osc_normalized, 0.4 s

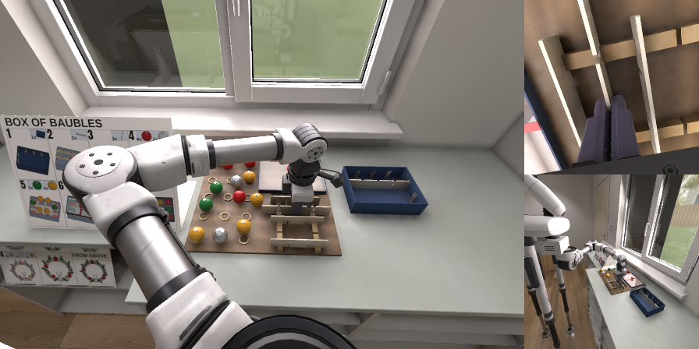R 652 39 39, 0 0 -100, -97 -25 0, 3. Base. Head 16 45. Camera 248 22 561, 68 20 -71, 28 -96 0

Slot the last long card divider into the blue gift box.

[0.000, 0.000, 0.056, 0.000, 0.000, 0.000, 0.93, 0.000, 0.000, 0.000, 0.000, 0.000]
